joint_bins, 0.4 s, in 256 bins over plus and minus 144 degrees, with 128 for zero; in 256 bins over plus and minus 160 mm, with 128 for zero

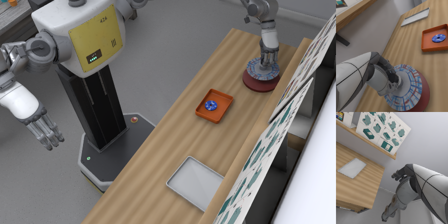R joints 58 116 -28 110 -71 76 -157, 442 -411 496, 0 0 -100, 100 0 0, 104, tips 9 -10 133, 25 112 135, 7 113 135, -11 113 131. L joints 34 91 -48 97 112 -42 -35, 574 542 124, 0 1 -100, -79 62 1, 26, tips 15 -31 133, 25 -72 135, 7 -74 135, -11 -69 132. Torso joints 729. Base. Camera 1070 -522 1187, -46 41 -78, 73 68 -7

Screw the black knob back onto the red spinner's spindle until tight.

128 128 129 127 128 129 128 255 128 128 128 128 128 128 128 128 128 128 128 128 137 116 131 107 133 93 88 26 128 129 128 128 128 128 128 128 128 128 128 128 124 128 128 128
